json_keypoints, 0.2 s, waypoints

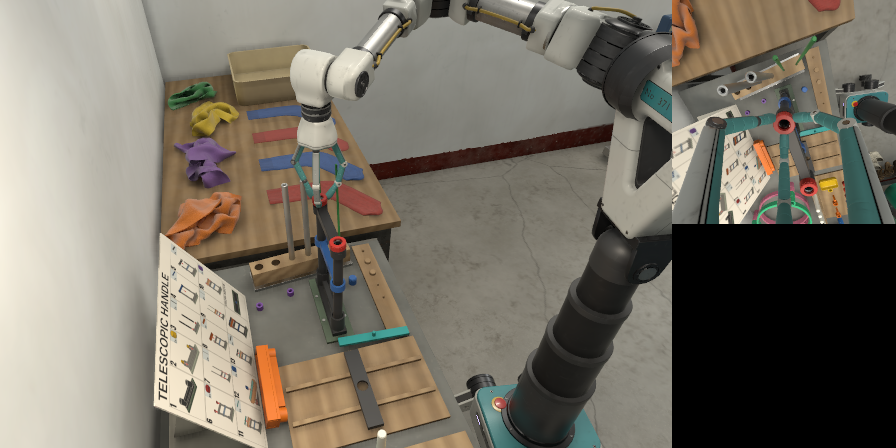R 577 -255 304, 1 1 -100, -78 62 -1, 28, tips 0 -20 198, 18 10 199, -16 10 199. Base. Camera 610 594 951, -6 -76 -65, -100 10 -2
{"arm": {"points": [575.3, -255.5, 423.7, 595.3, -269.7, 303.9, 558.0, -240.0, 303.6], "thumb": [0.0, -20.2, 198.2], "index": [18.4, 10.5, 198.6], "middle": [-16.5, 10.1, 198.5]}, "base": [0.0, 0.0, 0.000]}

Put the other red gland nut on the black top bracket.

{"arm": {"points": [576.0, -255.7, 421.6, 578.7, -272.0, 301.5, 573.5, -239.0, 301.6], "thumb": [0.0, -9.1, 195.2], "index": [0.1, 1.0, 192.7], "middle": [1.0, 1.1, 191.9]}}
